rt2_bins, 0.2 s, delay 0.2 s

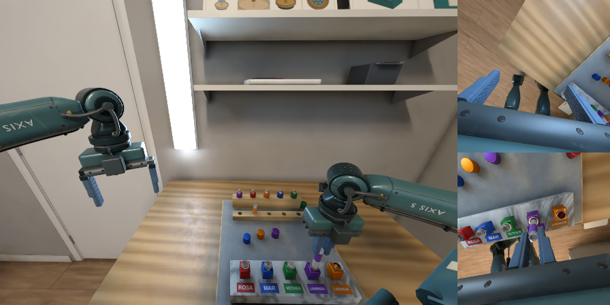R 256 -363 161, 0 0 -100, -42 -91 0, 15. L 492 62 305, 0 0 -100, 0 -100 0, 110. Base. Camera 114 -38 547, 84 -37 -40, -41 -91 0

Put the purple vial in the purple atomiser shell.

0 128 128 129 128 128 128 234 128 128 128 128 128 128 0 128 128 128
